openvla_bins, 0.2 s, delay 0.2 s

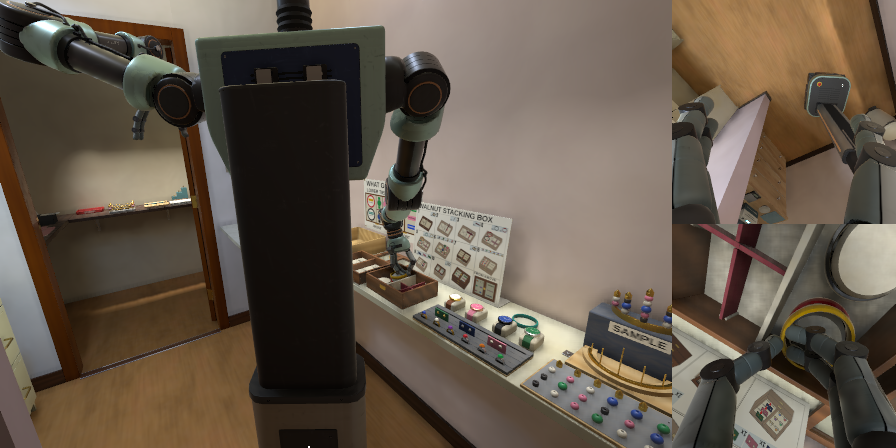R 274 188 1220, 29 95 13, -81 18 55, 2, tips 0 -9 145, 12 9 146, -12 9 146. L -543 -280 967, 5 96 26, 100 -4 -5, 126, tips 0 75 145, 12 -74 147, -12 -74 147. Base. Camera 569, -5 -96 -26

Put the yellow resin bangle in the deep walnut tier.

128 128 128 128 128 128 13 128 125 129 128 131 128 128 131 129 128 128 128 128 128 128 255 128 128 128 128 128 128 128 128 128 128 128 128
